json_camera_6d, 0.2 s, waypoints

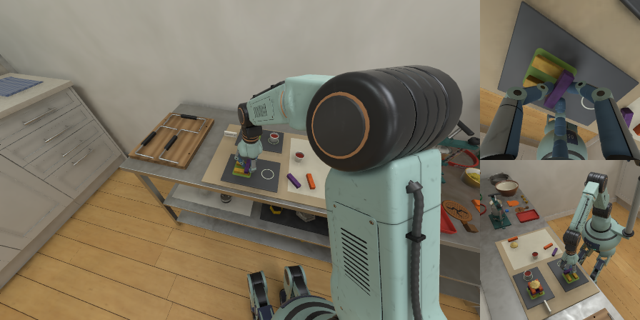R 37 24 683, 0 67 75, 97 18 -16, 23, tips 0 -20 146, 16 10 146, -16 10 146. Base. Camera 581, 0 -66 -75
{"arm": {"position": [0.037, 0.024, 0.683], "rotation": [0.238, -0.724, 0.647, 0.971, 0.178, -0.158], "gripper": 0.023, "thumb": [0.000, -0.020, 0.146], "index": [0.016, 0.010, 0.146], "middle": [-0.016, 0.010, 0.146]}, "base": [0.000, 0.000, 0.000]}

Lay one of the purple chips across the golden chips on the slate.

{"arm": {"position": [0.037, 0.024, 0.684], "rotation": [0.238, -0.724, 0.647, 0.971, 0.178, -0.158], "gripper": 0.023, "thumb": [0.000, -0.021, 0.146], "index": [0.017, 0.011, 0.146], "middle": [-0.017, 0.011, 0.146]}, "base": [0.000, 0.000, 0.000]}
